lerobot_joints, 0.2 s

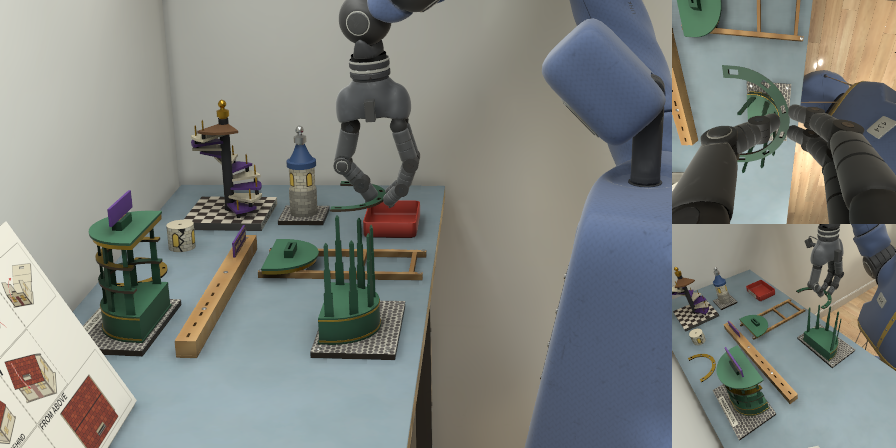R joints 152 22 -104 122 -66 57 -11, 455 8 1007, -5 -3 -100, -91 -42 6, 8, tips 0 -16 176, 15 14 178, -15 14 178. Torso joints 333. Base. Camera -379 1403 1543, 52 -79 -34, -84 -54 -4
{"j1.pos": 152.5, "j2.pos": 22.0, "j3.pos": -104.5, "j4.pos": 122.1, "j5.pos": -65.9, "j6.pos": 56.8, "j7.pos": -11.0, "grip.pos": 5, "thumb_x.pos": 0.0, "thumb_y.pos": -15.9, "thumb_z.pos": 176.0, "index_x.pos": 15.2, "index_y.pos": 14.0, "index_z.pos": 177.9, "middle_x.pos": -15.2, "middle_y.pos": 14.2, "middle_z.pos": 177.6, "t1.pos": 333.0, "forward.pos": 0.0, "left.pos": 0.0, "turn_left.pos": 0.0}

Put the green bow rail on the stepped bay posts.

{"j1.pos": 150.8, "j2.pos": 18.9, "j3.pos": -101.6, "j4.pos": 120.9, "j5.pos": -63.8, "j6.pos": 56.4, "j7.pos": -6.0, "grip.pos": 0, "thumb_x.pos": 0.0, "thumb_y.pos": -6.1, "thumb_z.pos": 172.2, "index_x.pos": 15.2, "index_y.pos": 6.4, "index_z.pos": 175.2, "middle_x.pos": -15.2, "middle_y.pos": 6.6, "middle_z.pos": 174.7, "t1.pos": 332.4, "forward.pos": 0.0, "left.pos": 0.0, "turn_left.pos": 0.0}
